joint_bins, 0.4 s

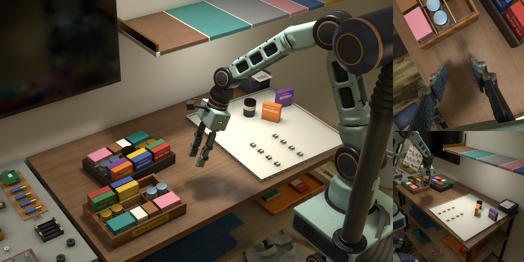R joints 1 21 25 114 12 37 -64, 453 240 136, 7 32 -94, 97 -23 -1, 48. Torso joints 251. Base. Camera -628 1072 1163, 66 -50 -56, -59 -81 3

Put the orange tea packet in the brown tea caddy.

155 124 113 126 130 140 121 88 128 128 128 128
